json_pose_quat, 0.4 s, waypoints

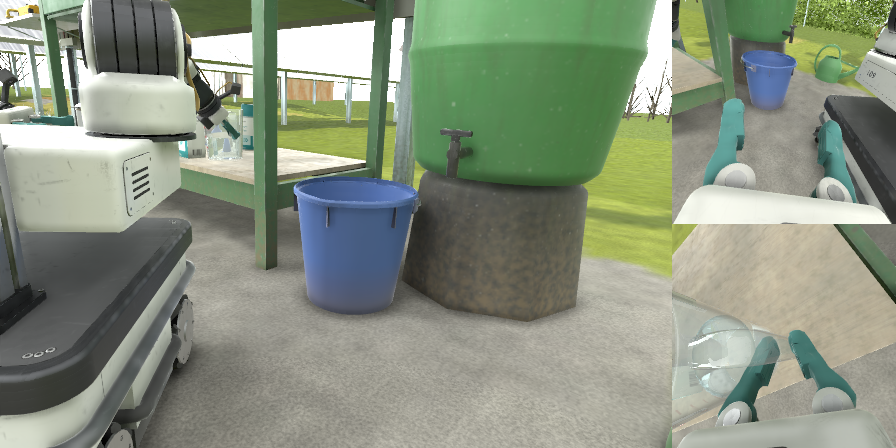R 703 -204 354, 52 -51 -69, -82 -51 -24, 10. L 417 110 380, -11 -99 -7, -98 12 -14, 72. Camera -507 -368 453, 95 -11 -29, -10 -99 4
{"right": {"position": [0.703, -0.204, 0.354], "rotation": [0.084, 0.779, -0.486, 0.387], "gripper": 0.010}, "left": {"position": [0.417, 0.110, 0.380], "rotation": [0.476, 0.449, -0.578, 0.488], "gripper": 0.072}}

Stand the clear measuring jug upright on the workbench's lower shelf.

{"right": {"position": [0.709, -0.206, 0.349], "rotation": [0.074, 0.773, -0.491, 0.395], "gripper": 0.000}, "left": {"position": [0.416, 0.110, 0.380]}}
